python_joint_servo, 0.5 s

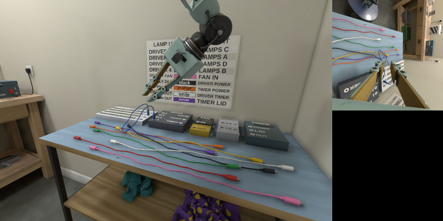R joints 39 52 79 34 84 -43, 749 -342 1034, 0 72 -70, 18 69 71, 23. Torso joints 145. Camera 185 -648 1155, 89 36 -29, 38 -92 0
arm.servo_j([0.683, 0.902, 1.374, 0.597, 1.461, -0.755])
arm.gripper.move(0.023)
torso.move(0.145)

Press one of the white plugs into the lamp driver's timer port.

arm.servo_j([0.739, 0.917, 1.539, 0.603, 1.413, 0.037])
